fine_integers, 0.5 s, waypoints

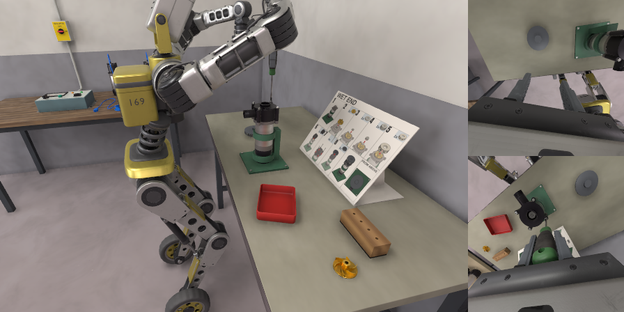R 425 -18 399, 0 0 -100, 45 89 0, 33. L 391 210 368, 0 -1 -100, -45 -89 0, 58. Base. Camera -27 -910 565, 27 83 -49, 95 -32 -2
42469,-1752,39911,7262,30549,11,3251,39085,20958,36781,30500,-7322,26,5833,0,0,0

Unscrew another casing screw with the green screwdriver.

42536,-1917,40121,-7387,30589,-62,2266,39153,20961,36754,30498,-7320,10,5833,-15,-3,1
